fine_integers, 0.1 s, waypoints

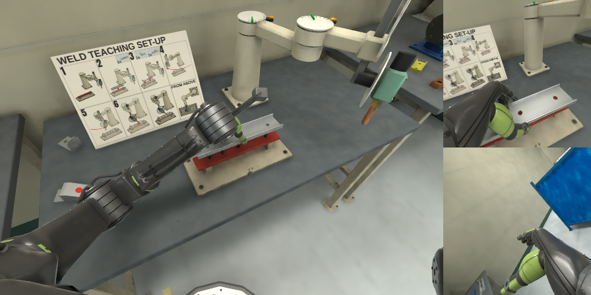R 379 -463 447, 81 -58 -8, -57 -81 11, 96, tips 15 -12 123, 21 106 124, 4 106 125, -13 107 122, -28 104 102. L 536 43 131, 25 -39 -88, -83 -56 1, 34, tips 16 -12 125, 14 -77 125, 6 -45 63, -10 -43 56, -22 -41 51. Base. Head 10 50. Camera 99 12 584, 63 11 -77, 17 -98 0
37937,-46294,44693,19472,-5144,17274,9600,1493,-1203,12306,2112,10564,12424,394,10632,12533,-1255,10668,12163,-2814,10435,10223,53600,4328,13125,25069,-13352,6172,3375,1644,-1238,12458,1391,-7731,12520,625,-4495,6256,-986,-4335,5586,-2182,-4138,5056,0,0,0,1745,8717

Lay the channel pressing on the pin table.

37905,-46187,44742,19452,-5126,17294,9600,1492,-1200,12307,2113,10562,12425,393,10631,12533,-1256,10666,12164,-2815,10434,10224,53955,3575,12515,25445,-12879,6350,1958,1644,-2538,12358,1591,-6431,12420,624,-4482,6280,-1064,-4316,5698,-2137,-4137,5101,-10,2,1,1724,8708
